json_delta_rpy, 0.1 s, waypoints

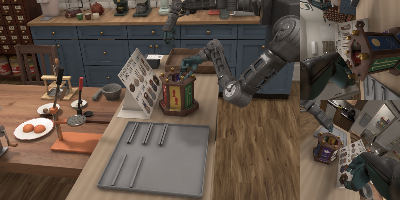R 574 -410 296, 0 0 -100, 50 87 0, 28, tips 15 26 124, 24 68 125, 6 69 125, -10 41 66. L 490 -35 230, 47 62 -63, -80 61 0, 6, tips 16 -32 124, 16 -60 125, 7 -45 64, -10 -43 57. Base. Camera 435 1578 988, 13 -87 -48, -99 -11 -7

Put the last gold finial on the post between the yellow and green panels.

{"right": {"position": {"x": -0.1, "y": 0.4, "z": 0.3}, "grip": 0.28, "thumb": {"thumb_x": 0.0, "thumb_y": -0.4, "thumb_z": 0.1}, "index": {"index_x": 0.0, "index_y": -0.9, "index_z": 0.0}, "middle": {"middle_x": 0.2, "middle_y": 0.3, "middle_z": 0.1}, "ring": {"ring_x": 0.0, "ring_y": -0.3, "ring_z": -0.2}}, "left": {"position": {"x": 0.0, "y": -0.2, "z": -3.7}, "rotation": {"roll": -0.6, "pitch": -0.4, "yaw": 0.2}, "grip": 0.00, "thumb": {"thumb_x": 0.6, "thumb_y": -5.4, "thumb_z": -1.5}, "index": {"index_x": 1.0, "index_y": 5.6, "index_z": -1.6}, "middle": {"middle_x": 0.0, "middle_y": 1.0, "middle_z": 1.4}, "ring": {"ring_x": 0.0, "ring_y": 0.1, "ring_z": 0.9}}, "base": {"forward": 0.0, "left": -0.1, "turn_left": 0.0}}
